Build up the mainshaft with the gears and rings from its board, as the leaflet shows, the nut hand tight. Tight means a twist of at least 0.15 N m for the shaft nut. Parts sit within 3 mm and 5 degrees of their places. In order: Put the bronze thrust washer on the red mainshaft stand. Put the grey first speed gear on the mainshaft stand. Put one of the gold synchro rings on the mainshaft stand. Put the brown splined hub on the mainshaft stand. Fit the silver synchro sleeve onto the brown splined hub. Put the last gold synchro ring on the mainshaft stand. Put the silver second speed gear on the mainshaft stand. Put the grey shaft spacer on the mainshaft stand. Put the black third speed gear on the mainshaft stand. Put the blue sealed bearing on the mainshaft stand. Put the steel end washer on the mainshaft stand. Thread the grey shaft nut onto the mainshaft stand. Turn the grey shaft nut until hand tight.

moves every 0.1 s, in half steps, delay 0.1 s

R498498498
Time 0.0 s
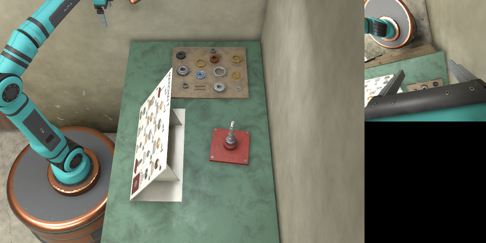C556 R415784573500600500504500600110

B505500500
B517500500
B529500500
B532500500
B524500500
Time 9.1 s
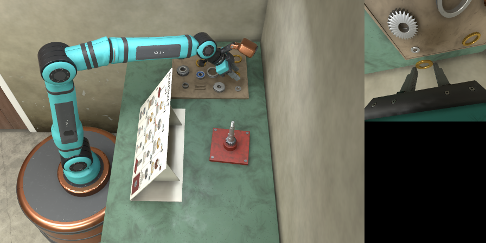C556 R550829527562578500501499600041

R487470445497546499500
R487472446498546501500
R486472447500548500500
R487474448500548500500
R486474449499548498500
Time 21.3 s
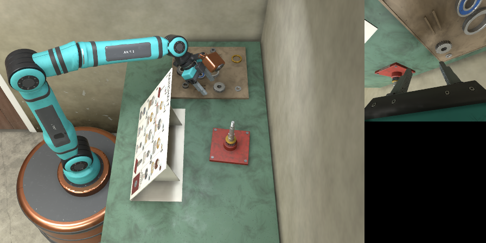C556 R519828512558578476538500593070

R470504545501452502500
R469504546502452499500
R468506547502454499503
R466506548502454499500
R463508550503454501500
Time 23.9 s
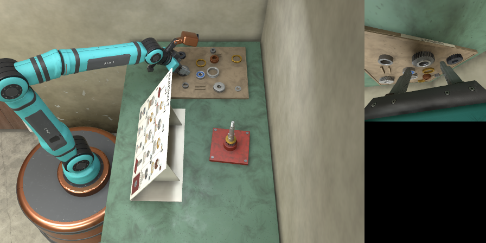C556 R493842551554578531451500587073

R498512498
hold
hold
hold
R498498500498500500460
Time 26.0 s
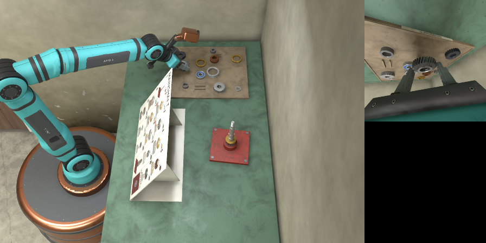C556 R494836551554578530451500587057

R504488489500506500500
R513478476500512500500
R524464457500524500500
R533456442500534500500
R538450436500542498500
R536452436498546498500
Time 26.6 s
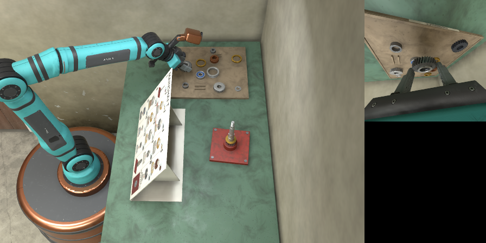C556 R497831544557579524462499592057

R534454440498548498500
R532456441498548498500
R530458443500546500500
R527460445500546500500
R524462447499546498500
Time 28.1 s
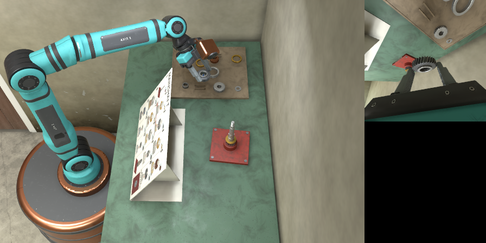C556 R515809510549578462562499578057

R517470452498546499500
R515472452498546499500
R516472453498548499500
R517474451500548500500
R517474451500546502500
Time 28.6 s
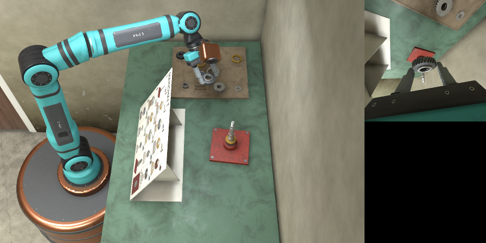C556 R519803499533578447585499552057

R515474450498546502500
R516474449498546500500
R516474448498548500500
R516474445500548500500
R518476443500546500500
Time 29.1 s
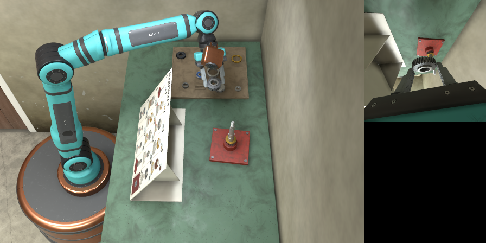C556 R523798489512578439598500519057

R518476441500546500500
R519478436498546501500
R520480431498546501500
R522482422498546501500
R525484416500544500500
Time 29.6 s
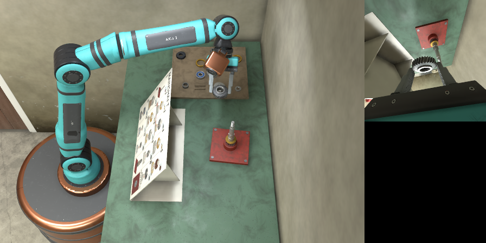C556 R528794475490578439599500484057

R530488405500534500500
R533492399500522500500
R531508408498510501500
R524526427
R514544455
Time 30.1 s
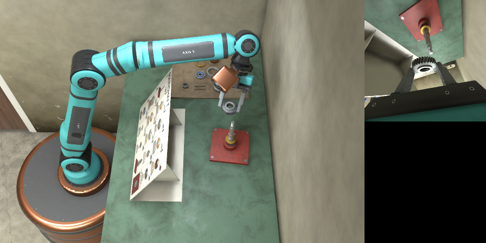C556 R535793455476579443592500461057

R505556479
R502562493
R499566499
R499568501
R499568501
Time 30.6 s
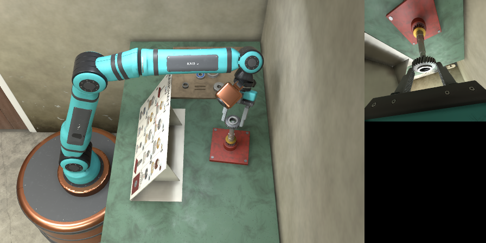C556 R537805449476578442592500461057

R499560501
R497548500
R497532500
R497518500
hold
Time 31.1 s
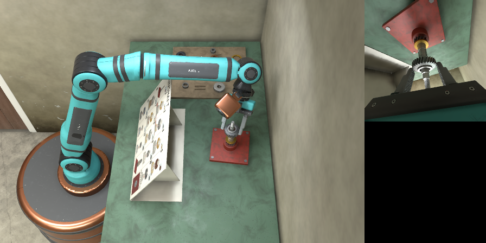C556 R537818449476578442592500461057

hold
hold
R499498501
R500500500
R500502500
R500506500
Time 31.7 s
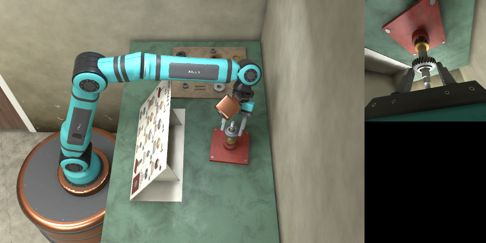C556 R537820449476578443592500461057

R497508500
R497510500
R497510500
R499510501
R499510501
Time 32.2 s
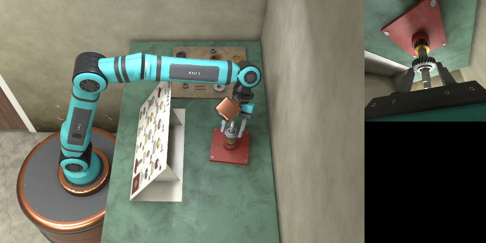C556 R537823449476578443592500461057

R499510501
R497510500
R497510500
R499510499
R500510500
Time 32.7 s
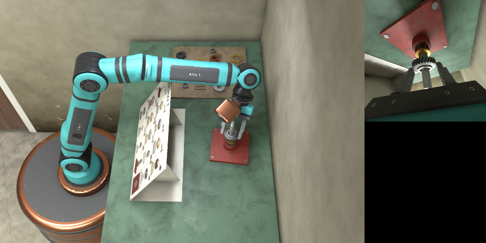C556 R537826449476578443592500461057

R500510500
R497510500
R497510500
R497510500
R497510500
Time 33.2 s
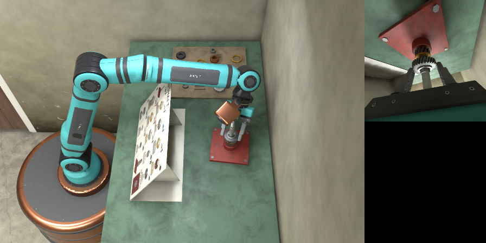C556 R537829449476578443592500461057

R497510500
R497510500
R499508499
hold
R497502500
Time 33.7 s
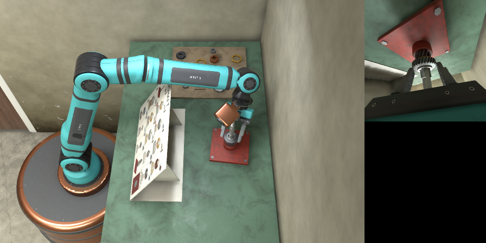C556 R537831449476578443592500461057

hold
hold
hold
R497496500
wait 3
R497498500500500500514
hold
hold
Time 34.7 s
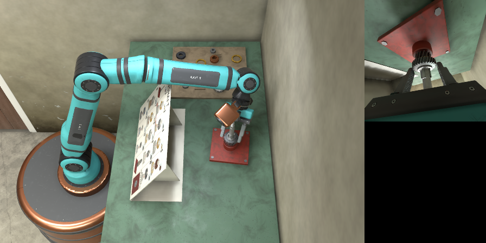C556 R537832449476578443592500461069

hold
R500496503
R505488512
R509476525
R516460542
R515452559500496500500
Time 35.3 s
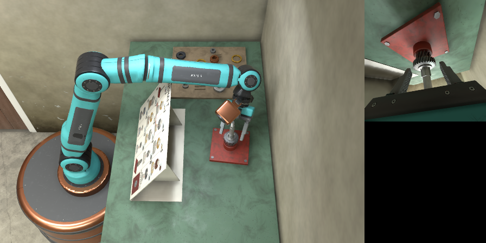C556 R538829452476578442592500461071

R507456577500488500500
R494468583500478500500
R485482581502466499500
R480494572502458499500
R482500564502456499500
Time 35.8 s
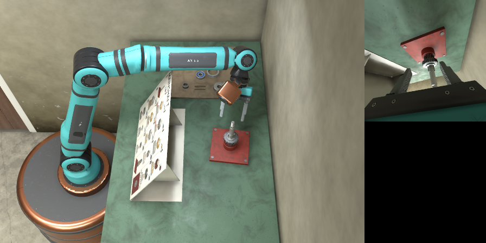C556 R539822469485578440597500476071

R482502560502456499500
R484502556502456499500
R484502553500454500500
R486502551500454500500
R487502551502454499500
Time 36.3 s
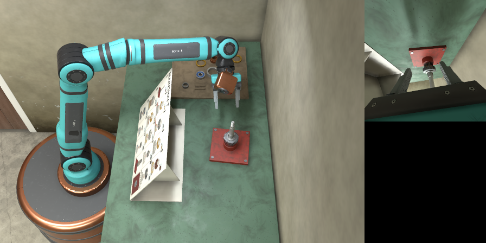C556 R535823482506578438600500510071

R488502549502456500500
R486502548502456500497
R487502547502456498500
R488502548502454498500
R486502547502454498500
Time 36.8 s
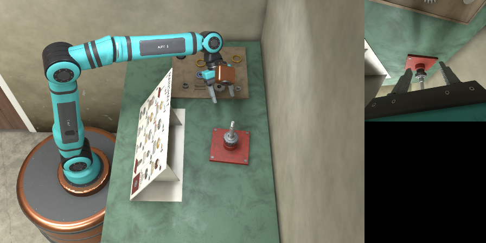C556 R533824493526579444590500543068

R487502547502454500500
R488502546502456500500
R488502547502456501497
R486502548501454498500
R486502546501454498500
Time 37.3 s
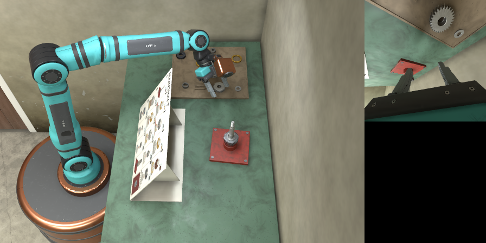C556 R531825504543579457570501571065

R486504547503454499500
R486504548503456499500
R486504549503456500500
R484504550500456500497
R482504550500454500500
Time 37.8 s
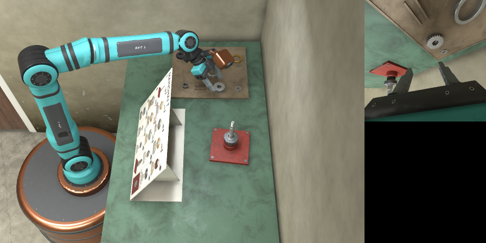C556 R528827514555579474542500591065

R483504550501454501500
R482504552503454500500
R482504553503454501500
R480506555502456499500
R480508556502456499500
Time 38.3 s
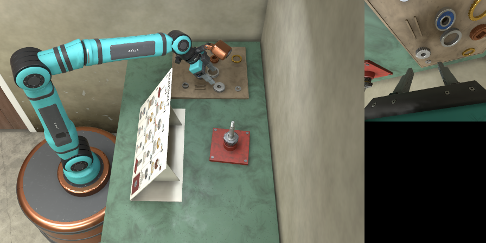C556 R524828526560580494508501600062

R478508558502456499500
R477508560503454501500
R475508564502454501500
R473510568502454502500
R469514573500454500500
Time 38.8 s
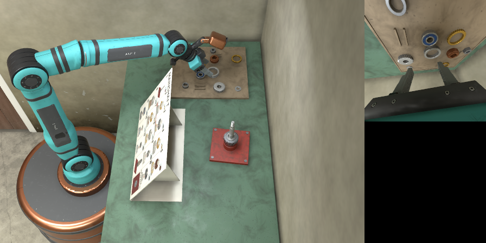C556 R520831540558580515474500597062

R468516577500458500500
R469518579502470500500
R470518573502482502500
R475514557
R481510541502496500500
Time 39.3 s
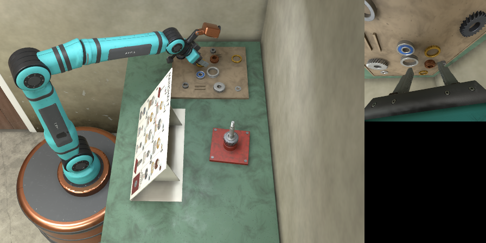C556 R514835556553580528452501588062

R487506526
R493502517
hold
R498498502
hold
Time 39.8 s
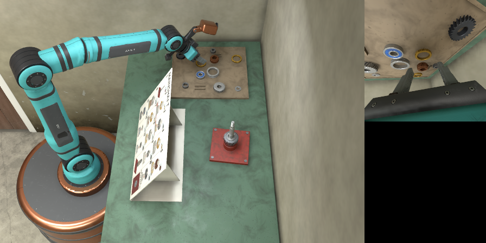C556 R512836561553580530451500587062

hold
R502506500
R506516503
R509528506
R509536506
R506534503
R502528500
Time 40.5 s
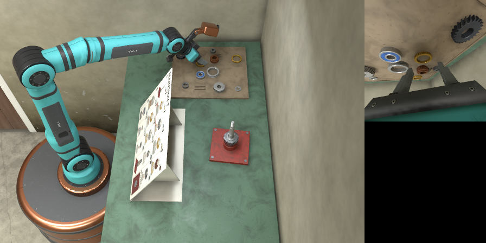C556 R513841562553580530451500587062

R498518500
R498512500
hold
hold
hold
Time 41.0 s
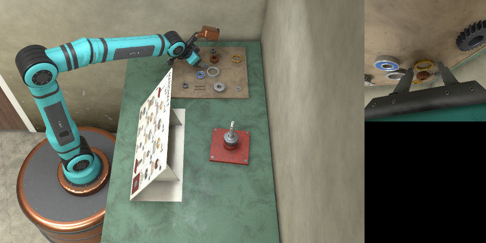C556 R514846563553580530451500587062

hold
R498498498500500500460
R498498498500500500460
R498498498500500500460
R498498498500500500490
R498496498500500500490
R498496498500500500490
R498488500
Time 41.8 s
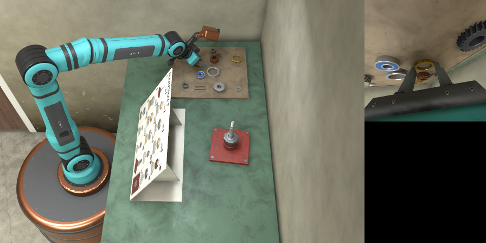C556 R514846562553580529451500587047

R498478500
R498466500
R498458498
R498458498
R496464497
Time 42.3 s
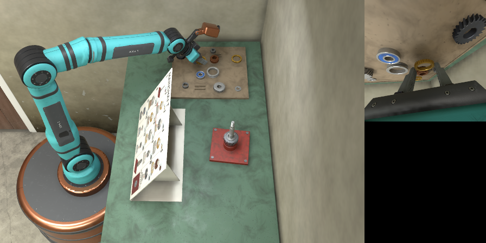C556 R514840562552580529451500587047

R498474500
hold
hold
hold
R501490486500504500500
R506480471500512500500
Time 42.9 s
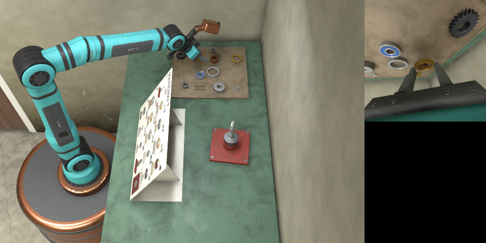C556 R514837563553580529451500587047

R512464447500524500500
R517454432500534500500
R518450422500540500500
R520452423498544500500
R517454426498546498500
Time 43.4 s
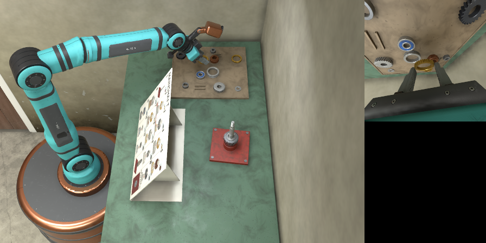C556 R517830552556580520467499595047

R516456429498548498500
R516458432498548498500
R513460434498548500500
R513464436498546501500
R512464438500546500500
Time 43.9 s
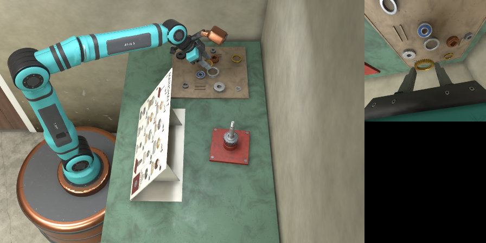C556 R521821537560580499502500600047

R511466441499546498500
R510468441499548498500
R509468443497548499500
R510470441498548501500
R509470443498546501500
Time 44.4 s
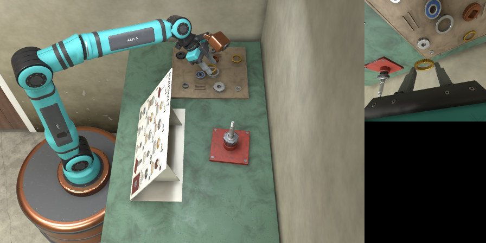C556 R523814524556580478537499593047

R508470442499546501500
R507470444499546499500
R506470444498548499500
R505472443499548502500
R507472444499548502500
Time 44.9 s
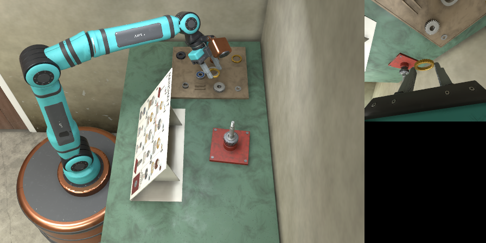C556 R526808511545580460566499575047

R507474444499546502500
R506474442498546499500
R506472441498546499500
R506474442498546501500
R506474440500548502500
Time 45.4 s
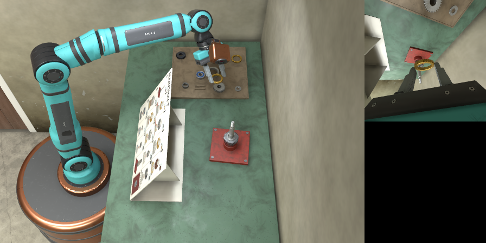C556 R527803499529580447588499547047

R508474438500548500500
R508474436498548500500
R509476433498546500500
R510476430498546502500
R510478427500546502500
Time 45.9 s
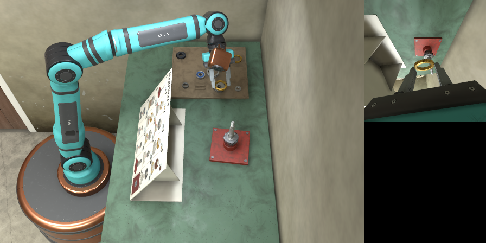C556 R529798486508580440599499513047

R512480420500546500500
R514482413500544500500
R519484401498538501500
R522488393498530501500
R522498395498520501500
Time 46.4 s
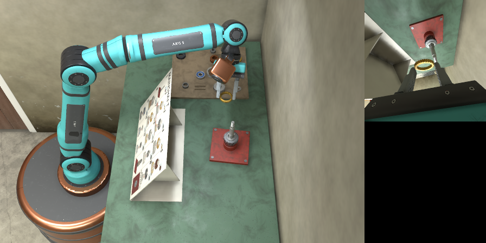C556 R533794468488580442598500479047

R520512409
R513532435
R508550463
R503560483
R501562494
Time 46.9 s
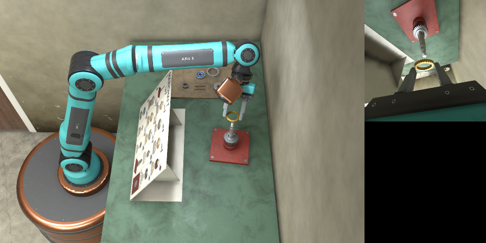C556 R537798450482580443596500471047

R499566498
R498572501
R497576500
R497574500
R497564500
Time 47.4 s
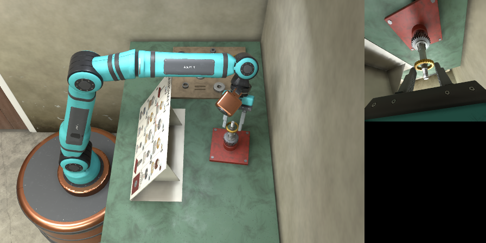C556 R537814449482580442596500471047

R498550501
R498532501
R498518501
R497508500
hold
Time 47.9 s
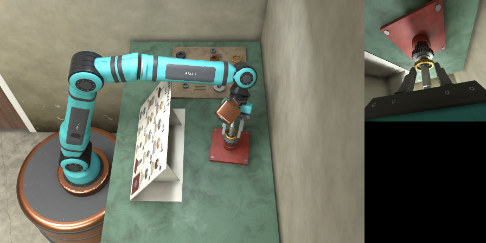C556 R537825449482580442596500471047

hold
hold
R498500501
R498502501
R498506501
R500508500
